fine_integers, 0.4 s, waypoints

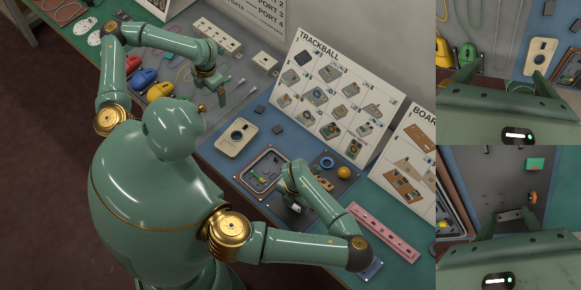R 383 -202 21, 1 1 -100, 14 -99 0, 55. L 434 237 154, 0 -1 -100, 0 -100 1, 110. Base. Camera -178 -669 1551, 30 45 -84, 74 -67 -9
38270,-20158,2073,-31288,-2259,-152,5502,43371,23689,15376,31344,-12,47,11000,0,0,0

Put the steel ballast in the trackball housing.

38112,-19427,5845,-31275,-2258,-172,4504,43370,23699,15385,31343,-12,50,11000,2,3,0
